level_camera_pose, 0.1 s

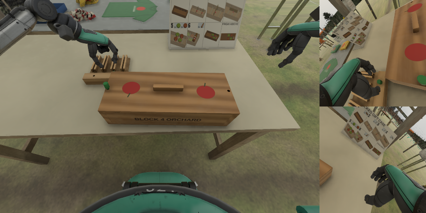R 415 265 383, 1 100 1, 1 -1 100, 52, tips 15 13 124, 21 80 125, 4 80 125, -13 80 121, -28 82 110. L -218 323 434, 0 100 -2, -78 -1 -62, 42, tips 15 -19 125, 24 -75 125, 6 -75 125, -10 -40 66, -21 -39 59. Base. Head 0 49. Camera 451, 0 83 55, 100 0 0
R604566346501600501501499600052t500500500i500500500m500500500r500500500l500500500 L446581359500600498422499438042t500500500i500500500m500500500r500500500l500500500 B500500500 E500500

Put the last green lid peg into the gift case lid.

L446584360500600499420499440041i500501500r500500499
